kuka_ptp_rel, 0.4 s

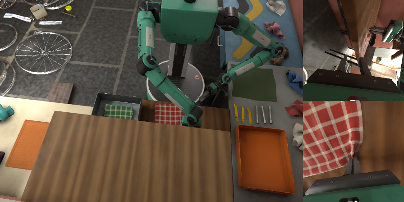R joints 90 -5 -118 58 -75 67 -119, 659 93 16, 1 0 -100, 2 100 0, 3. L joints 5 64 -52 128 -17 -14 150, 433 168 2, 65 -67 -37, 26 -27 93, 37. Torso joints 577. Base. Camera 1161 -70 1277, -46 -7 -88, -13 99 -1

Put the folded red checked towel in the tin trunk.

R: PTP_REL {A1 0.60, A2 0.61, A3 -0.20, A4 2.94, A5 -0.55, A6 -0.63, A7 2.22}
R: GRIP(2.7)
